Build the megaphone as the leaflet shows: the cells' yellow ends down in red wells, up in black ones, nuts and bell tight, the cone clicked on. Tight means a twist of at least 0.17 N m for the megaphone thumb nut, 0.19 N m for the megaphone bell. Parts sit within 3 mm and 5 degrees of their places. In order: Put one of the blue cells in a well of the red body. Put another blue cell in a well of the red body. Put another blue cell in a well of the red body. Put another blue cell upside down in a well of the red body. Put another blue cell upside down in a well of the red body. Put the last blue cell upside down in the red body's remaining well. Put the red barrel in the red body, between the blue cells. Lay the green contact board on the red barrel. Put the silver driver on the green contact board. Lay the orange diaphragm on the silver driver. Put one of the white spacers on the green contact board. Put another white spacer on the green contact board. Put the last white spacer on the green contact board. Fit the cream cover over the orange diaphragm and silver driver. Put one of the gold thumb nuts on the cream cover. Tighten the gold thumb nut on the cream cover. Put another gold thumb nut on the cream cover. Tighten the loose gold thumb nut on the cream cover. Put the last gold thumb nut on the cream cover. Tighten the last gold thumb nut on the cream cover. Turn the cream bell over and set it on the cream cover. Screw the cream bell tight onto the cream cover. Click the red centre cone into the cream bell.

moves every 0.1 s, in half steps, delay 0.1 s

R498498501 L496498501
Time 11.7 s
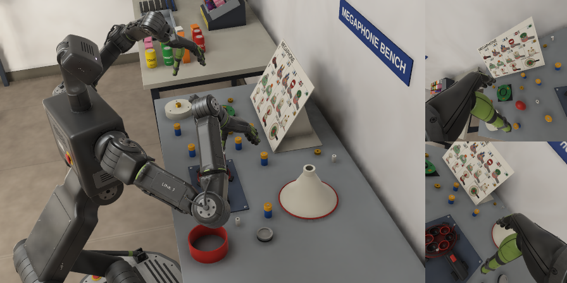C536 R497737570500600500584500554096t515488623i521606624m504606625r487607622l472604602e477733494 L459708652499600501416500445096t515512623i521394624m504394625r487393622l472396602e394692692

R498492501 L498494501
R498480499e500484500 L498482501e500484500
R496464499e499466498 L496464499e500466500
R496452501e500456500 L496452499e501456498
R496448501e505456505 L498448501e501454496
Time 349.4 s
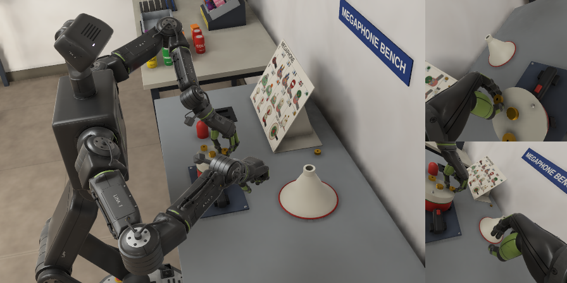C536 R508739525513598518557478579019t515530624i524564625m506564625r490540566l479539559e442704437 L487761597499600501410499543015t516469624i523439625m505439625r490460558l479460553e441678671

L498498499498574499500t501474490i498513495l500499498e494440484
L498498499498552499500t500474490r499499499
L498498499498534499500
L498498499498528499500t500480493i499509497m501510496r500499499l500499499e511458466
L502498501501528498500t501478492i498510496m501511495r500499499e504496493
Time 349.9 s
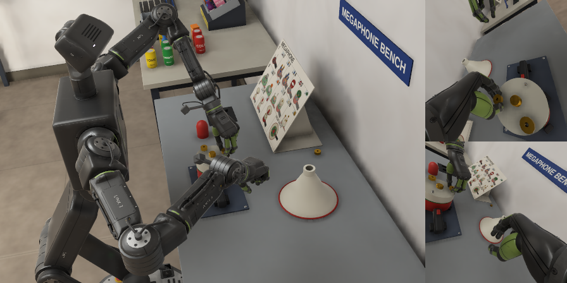C536 R508739524513597518557478579019t515530624i524564625m506564625r490540566l479539559e442704437 L487761596499600500439499580015t515469624i524440625m506439625r490458556l478458551e441664665

L502498499501536498500t500481494i498508497m500510496
L498498499500546500500t500477492i498509497m499511496r500499500
L499498504498554501500t501473490i498510497m499511495
L499498502500564500500t501472489i498511496m500512494
L498498501500578500500i498512495
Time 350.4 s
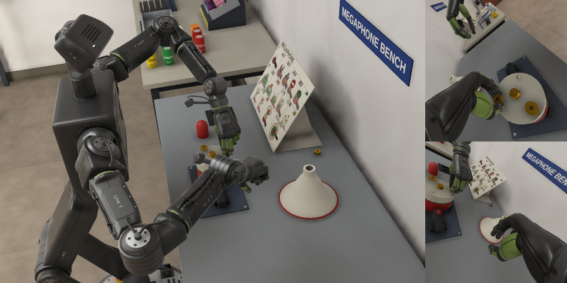C536 R508739525513598518557478579019t515530624i524564625m506564625r490540566l479539559e442704437 L487761596499600501480499598015t516469624i524439625m506439625r490457556l478458551e440684673

L498498499500590500500i498513495
L498498501498600499500e549542451
L498498501498608499500
L498498501500610500500e559516421
L498496501502610501500
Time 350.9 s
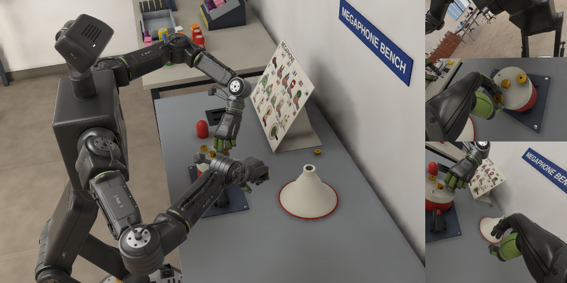C536 R508739524513597518557478579019t515530624i524564625m506564625r490540566l479539559e442704437 L487760596500600499567501574015t516469624i524440625m506439625r490457556l478458551e452694660

L498496501502610501500e551500412
L498498501500612500500
L497498503502612499500e534496422
L497496503502608499500
L497496503502600501500e516488448
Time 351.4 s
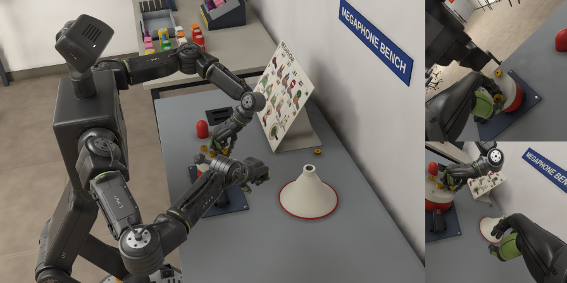C536 R508739524513597518557478579019t515530624i524564625m506564625r490540566l479539559e442704437 L487760596500600499598500482015t516469624i524439625m506439625r490457556l478458551e462693640

L497498503502588501500
L497496503502570499500
L497496503502548499500
L497496503502526499500e503492488
Lt499478492i497511496m499511495
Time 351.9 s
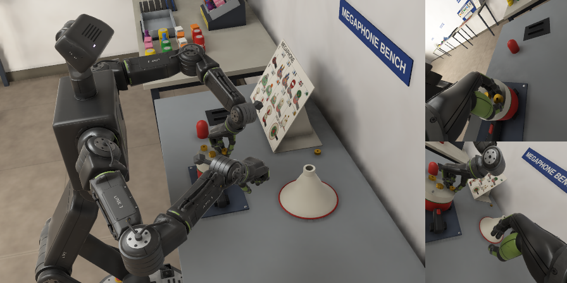C536 R508739524513597518557478579019t515530624i524564625m506564625r490540566l479539559e442704437 L487760596499600500574501433015t515469624i524439625m506439625r490457556l478458551e464691634

Lt499481494i498510497m500510496
Lt499482494i498509497
L497496503500498500500t500487496i499506498m500507497
L498496501500492500500t500496499i499501499m499502499
L498494501500482500500t501501500i500498500m499499500
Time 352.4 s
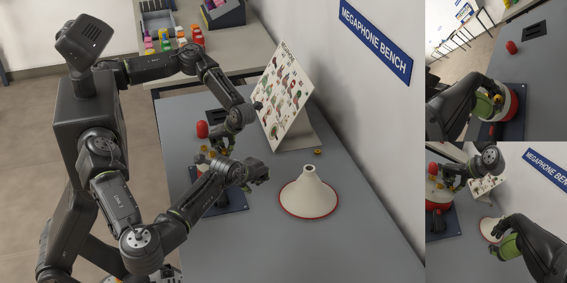C536 R508739524513597518557478579019t515530624i524564625m506564625r490540566l479539559e442704437 L487760597499600501575501434016t514470624i524439625m506438626r490457556l478458551e464691634

L498492501500462500500t501503500i500496500m500497500
Re502500501 L496492501500438500500t501504499i500494500m500495499e496506515
L498494501500414500500t501505500i499493500m500493500r500502504l500501501e493512527
L498496501500398500500i500495500m500495500r500501504l500501504
L498500501500390500500t500501500i500498500m500498500r500500505l500502504e479512561
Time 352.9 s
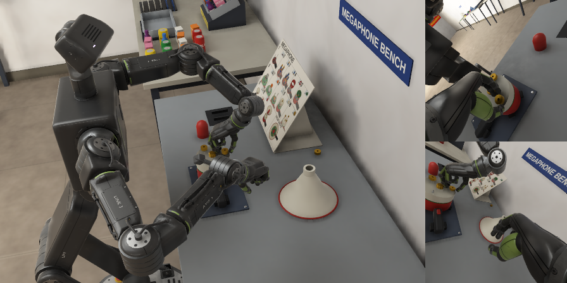C536 R508739524513597518557478579019t515530624i524564625m506564625r490540566l479539559e442703437 L487759596499600500600501492030t515476624i524431625m506431625r490459559l478459552e462693641

L497500503500388500500r500501505l501502506
L498498501500390500500r500500503e463500581
L498498501498390499500r500500502l501501504
Re500502500 L498498501499390498500t500500501r500500502e446492583
L498498501501390498500
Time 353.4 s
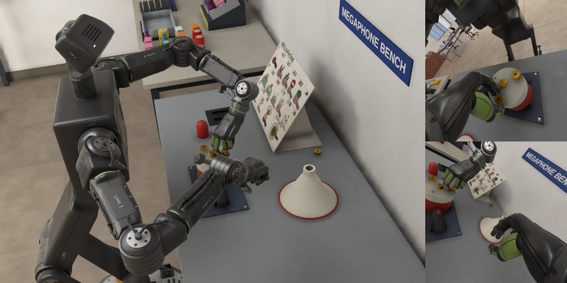C536 R508739524513597518557478579019t515530624i524564625m506564625r490540566l479539559e442704437 L487759596499600501557500582030t515476624i524431625m506430625r490459564l479461559e451693662

L498498501500390500500e442472567
L498498501498394499500r500501501
L498496501499412498500
L498498499499428498500e478448513
L498500499501436498500
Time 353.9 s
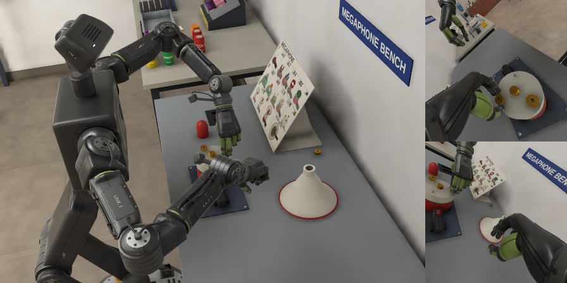C536 R508739524513597518557478579019t515530624i524564625m506564625r490540566l479539559e442704437 L487760596499600501472499596030t515476625i524431625m506430625r490460566l479461559e439682674

L496498499500446500500e502424476
L496496499498456499500e505438472
L496498501500462500500e502468486
L496500501499460502500e499510504
L496500501499450502500
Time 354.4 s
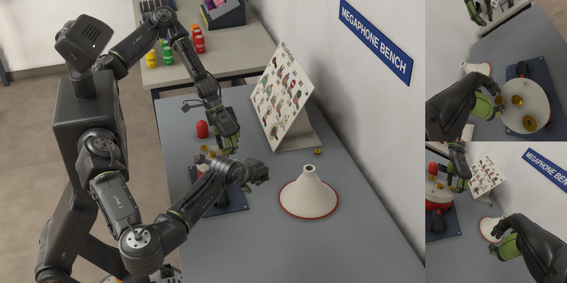C536 R508739524513597518557478579019t515530624i524564625m506564625r490540566l479539559e442704437 L487760596499600501434499575030t515476625i524431625m506430625r490460566l479461559e439671670

L499498504500440500500
L501496502501436498500
L499498502501422498500e525536486
L500498500500404500500
L500498500500392500500e561524436
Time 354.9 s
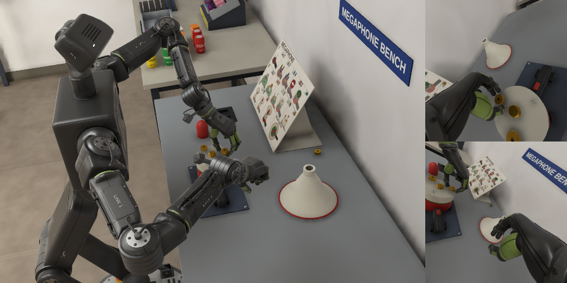C536 R508738524513597518557478579019t515530624i524564625m506564625r490540566l479539559e442704437 L487759597499600500401499516030t515476625i524431625m506430625r490460566l479461559e443683670

L498500501502390501500
L498498501502400501500e558518423
L496498501502412501500
L496498501502434501500
L496500501502454501500e521510462
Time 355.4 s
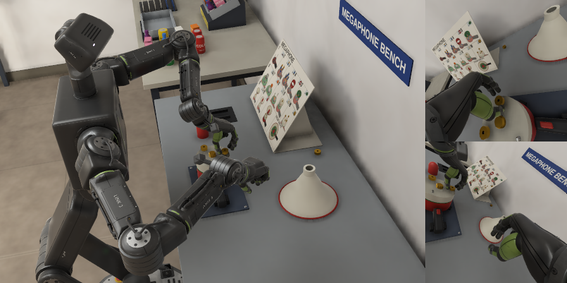C536 R508739524513597518557478579019t515530624i524564625m506564625r490540566l479539559e442703437 L487759597500600500423500436030t515476625i524431625m506430625r490460566l479461559e457688653

L495500503501474502500
hold
L498498501500498500500
hold
hold
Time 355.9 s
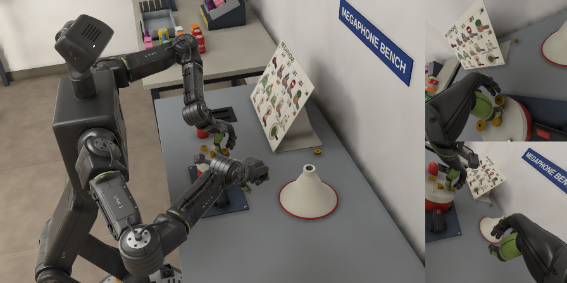C536 R508739524513597518557478579019t515530624i524564625m506564625r490540566l479539559e442704437 L487759597500600501432500427030t515476625i524431625m506430625r490460566l479461559e458689650

L499502502t500496500i500502500m500502500
L499504502t500494500i500504500m500505500
L499504502t500494500i500504500
Lt500499499i500504500m500505500
Lt500500499i500504500m500505500
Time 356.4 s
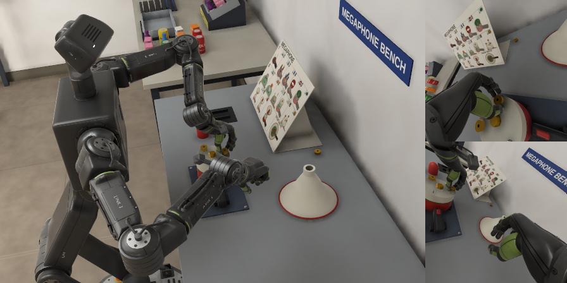C536 R508739524513597518557478579019t515530624i524564625m506564625r490540566l479539559e442704437 L487760597500600501432500427022t515472625i524435625m506436625r490460566l479461559e458689650

L499498502500504500500i500504500m500505500
L499498502500522500500i500505500m500505500
L498498501500542500500i500505500m501500500
L498498501498566499500t500499500i500505500e471480544
L498500501498586499500i500505500
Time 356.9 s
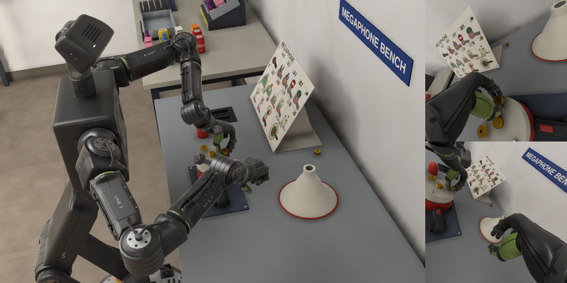C536 R508739524513597518557478579019t515530624i524564625m506564625r490540566l479539559e442704437 L488760597499600501413500451019t516474625i524441626m507439626r490460566l479461559e455687656

L496498501500600500500t500492499i499502499m500505499e446480577
L496498501500606500500t501481495i498507497m499510496r500500498l500499498
L495500503498606499500t502472490i497512494m499514494r500500497l501500497e442478561
L495498503498602499500t501472489i497514494m499514493l501500497
L497498503498582499500t500472489i497515494m499515493r500500497l501500497
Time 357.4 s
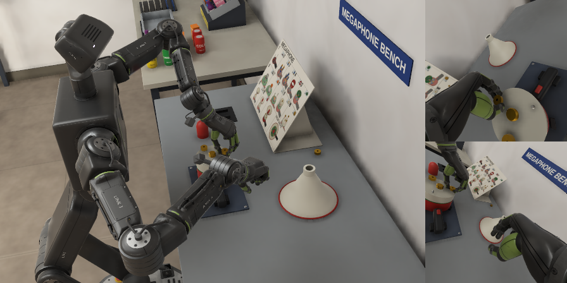C536 R508739524513597518557478579019t515530624i524564625m506564625r490540566l479539559e442704437 L487761596499600501410498543015t517471624i524441625m507440625r490460563l479461557e441680672

L499498502498556499500t500473490r500500497
L499498502498544499500r500500497l500500498e499458487
L497498503498542499500r500500497l500500498
L499498504500538500500
L501498504500534500500t499473490r500499497l500499498e509482484
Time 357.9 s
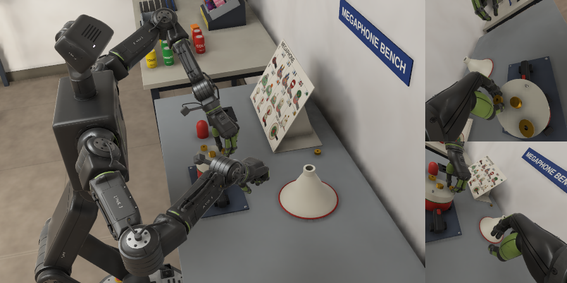C536 R508739524513597518557478579019t515530624i524564625m506564625r490540566l479539559e442704437 L487761596499600501438499578015t517471624i524442625m507441625r491460559l479461553e440669668

L501498504500534500500
L501498504498534499500e491560533
L501498502498536499500r499499499l500499499e491576533
L501498502500552500500e498594524
L501498502500570500500e508606508
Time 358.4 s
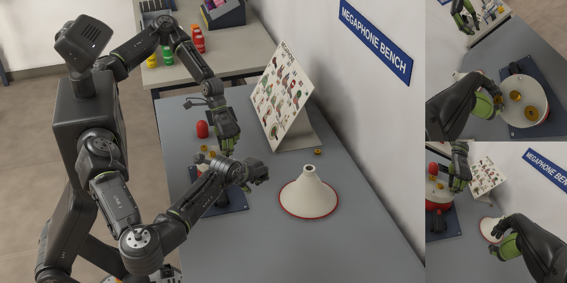C536 R508739524513597518557478579019t515530624i524564625m506564625r490540566l479539559e442704437 L486761596499600501471499596015t517471624i524442625m507441625r490459557l479459551e439684674

Re500500500 L501496502498580501500r500498499l500499499e517594490
L501496504498586501500
L501496502498582499500
L501496502498566499500
L502496501500546500500
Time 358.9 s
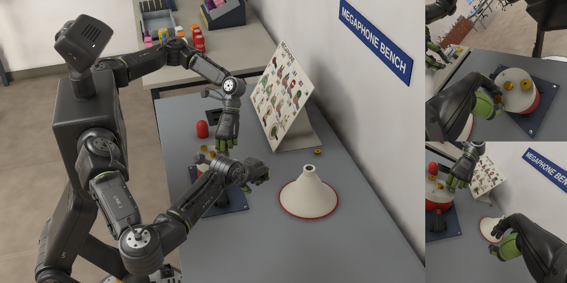C536 R508739524513597518557478579019t515530624i524564625m506564625r490540566l479539559e442704437 L486761596499600500541501591015t517471624i524442625m507440626r490457556l478458550e447699667

L502496501500524500500
Lt498473490
hold
hold
L502496501500536500500e523498469
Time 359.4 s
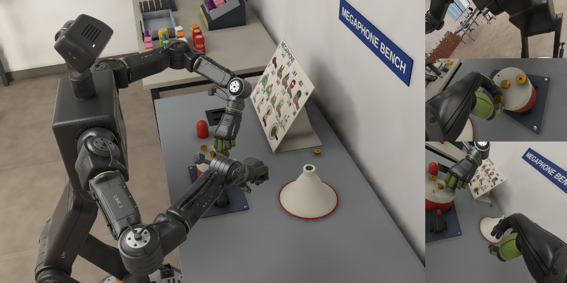C536 R508739524513597518557478579019t515530624i524564625m506564625r490540566l479539559e442704437 L486761596499600500551501586015t516471624i524442625m507440626r490457556l478458550e448700665

L504498501500574500500
L504498499500586500500e547498428
L504496499501588498500
L502496499501588498500
L502496499500582500500e530492436
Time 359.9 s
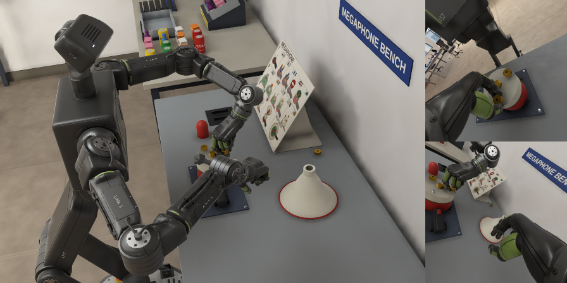C536 R508739524513597518557478579019t515530624i524564625m506564625r490540566l479539559e442704437 L487761597499600500596501528015t516470624i524442625m507440626r490457556l478458550e459700649

L502496499500552500500
L501496496500520500500
hold
hold
L502498499501538498500
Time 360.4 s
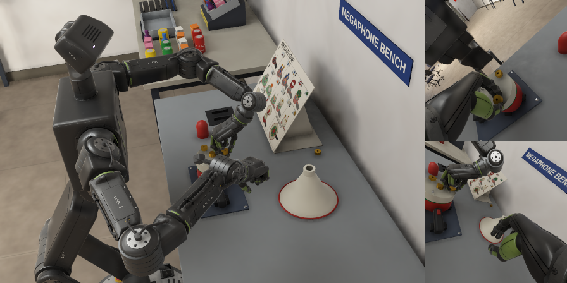C536 R508739525513597518557478579019t515530624i524564625m506564625r490540566l479539559e442704437 L487760597498600500600502505015t515470624i524441626m507439626r490457556l478458550e461699644

L502498499501576498500e516490455
L502498499501592498500
L501496496498586499500t500475490m498518491e512476464
L501496498500554500500
hold
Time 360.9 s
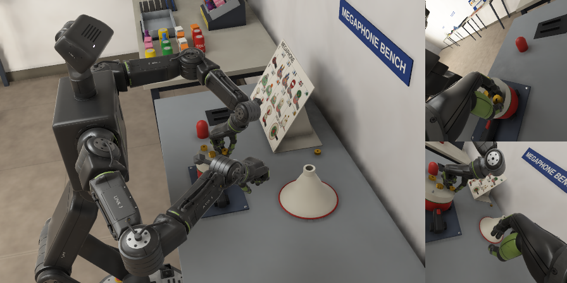C536 R508739524513597518557478579019t515530624i524564625m506564625r490540566l479539559e442704437 L487761597499600501581502442014t515470624i524441626m504439626r490457556l478458550e463695636

hold
hold
L497494495498494499500t500487496i499508497m501509496
L497494495498486499500t500501500i500499500m500501500
L497492495498466499500t500502500i500498500m500498500e498498506
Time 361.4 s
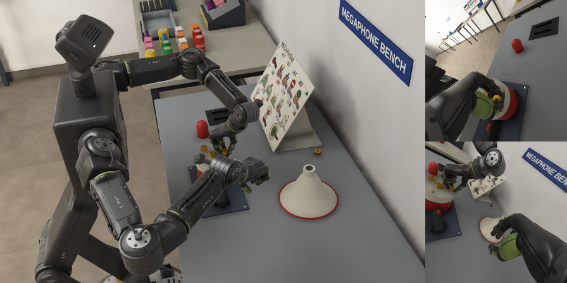C536 R508739524513597518557478579019t515530624i524564625m506564625r490540566l479539559e442704437 L487760597499600501583501445016t515470624i525440626m504438626r490457556l478458550e463695636

L499490498500444500500t500504500i499496500m499497500e497498512
L499492498501422498500t500507500i499491499m500493499r500501502l500501501
L496496499500406500500t500505500i499491499m501494498r500503503l501502505
L496498501500398500500t500502500i499493499m502496499r500502506l500502504e478516558
L497498503500396500500i500498500m502499500r500501504l500500504
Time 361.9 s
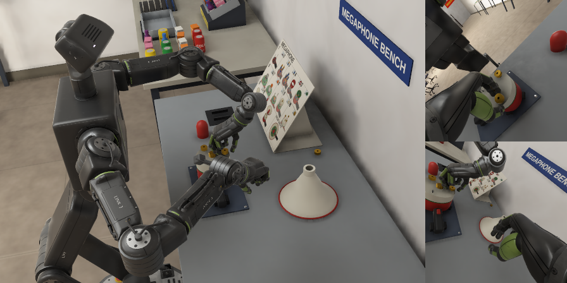C536 R508739524513597518557478579019t515530624i524564625m506564625r490540566l479539559e442704437 L487760596499600501599500515032t515476624i523429625m504430625r490460559l478460554e460697645

L498496501498398499500i500501500m502501500l500501504e463502575
L498496501498398499500r500500502l501501504
L498498501500398500500i500502500r500500502e450494578
L496500501500398500500r500500502
L498498501498398499500r500500502l500500501e444484570
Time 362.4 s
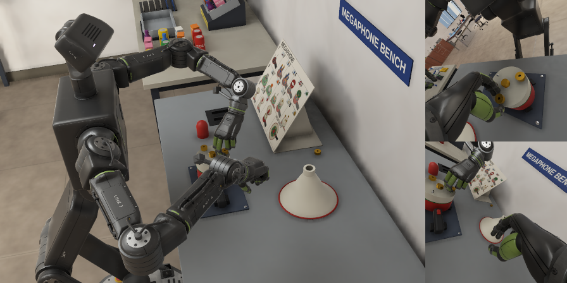C536 R508739524513597518557478579019t515530624i524564625m506564625r490540566l479539559e442703437 L487759596499600501544499590030t515476624i524431625m506431625r490460563l479461559e448696665

L498498501498400499500r500500502
L498496501498410499500r500500502
L496496499501424498500e470462527
L496498499500446500500
L498498499498466499500e493474504
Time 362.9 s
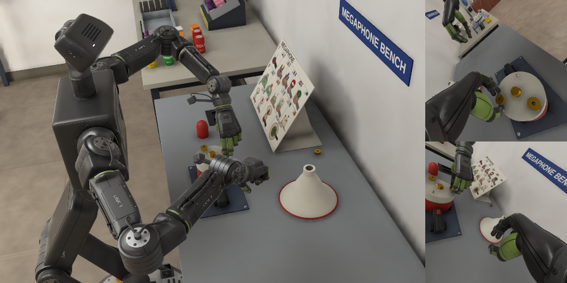C536 R508738524513597518557478579019t515530624i524564625m506564625r490540566l479539559e442704437 L487759596499600501470499595030t515476624i524431625m506431625r490460566l478461560e438688675

L498500501498482499500
hold
hold
hold
L496500501t500497500i500504500m500505500
L496504501502500501500
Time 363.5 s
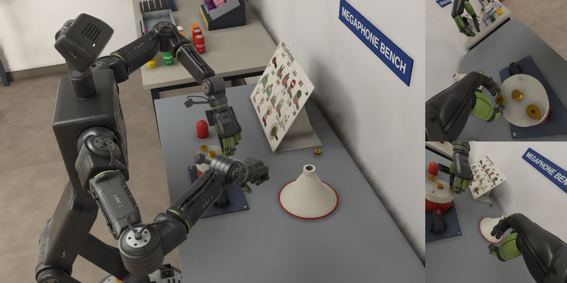C536 R508739524513597518557478579019t515530624i524564625m506564625r490540566l479539559e442704437 L487760596499600500462500593028t515475624i524432625m506432625r490460566l478461560e438686676

Lt500497500i500504500m500505500
Lt500497500i500504500m500505500
Lt500502500i500504500m500505500
L498498499501504498500i500504500m500505500
L498500499501530498500i500504500m499500500e504534499
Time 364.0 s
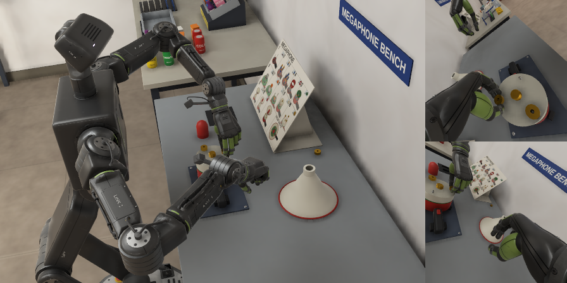C536 R508739524513597518557478579019t515530624i524564625m506564625r490540566l479539559e442704437 L487760596499600501463499593021t515475624i524438625m507439626r490460566l478461560e438686675

L498500501500560500500i500504500
L497500503499578502500i500505500
L498498501500586500500t501492499i499503499m500505499
L498498501498588499500t502482496i498509496m500510496r500500497l501500498
L497498503500588500500t502475492i497513494m500513494e549516443
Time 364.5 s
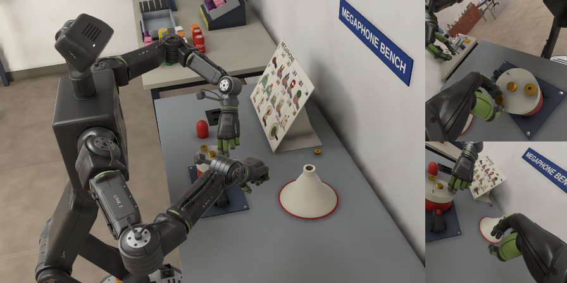C536 R508739524513597518557478579019t515530624i524564625m506564625r490540566l479539559e442704437 L487760596500600501531500595016t516472624i524439626m506442625r490460565l479461559e446698668

L495498503500564500500i498515494r500500497l501500497
L495496503500528500500t499476491i498516494r500500497
Lt498480493i498514495m500508496l501500497
Lt498477492i497515495m500509496r500500497
Lr500500497l500500498
